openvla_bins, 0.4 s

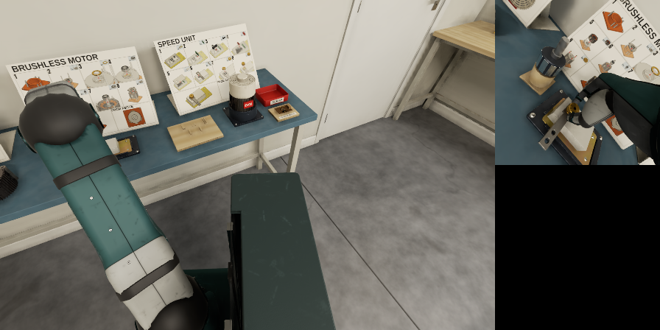R -556 -76 846, -1 66 75, -61 -60 52, 9, tips 13 30 125, 18 64 126, 7 45 69. Base. Head -92 48. Camera 641, 0 -67 -74

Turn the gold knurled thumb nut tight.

128 128 128 128 128 128 44 125 109 132 125 146 132 128 128 128 128 128 128 128 128
